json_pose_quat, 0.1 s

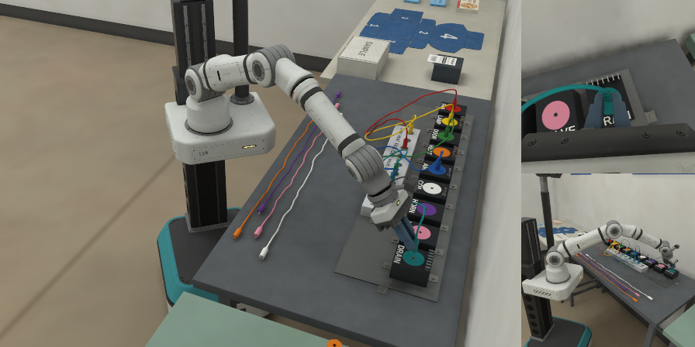R 833 344 102, 48 42 -77, 66 -75 0, 12. Base. Camera 1651 -252 994, -78 21 -59, 26 96 0
{"arm": {"position": [0.833, 0.344, 0.102], "rotation": [0.120, -0.881, -0.330, -0.317], "gripper": 0.012}, "base": [0.000, 0.000, 0.000]}

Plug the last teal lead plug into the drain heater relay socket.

{"arm": {"position": [0.833, 0.345, 0.098], "gripper": 0.000}}
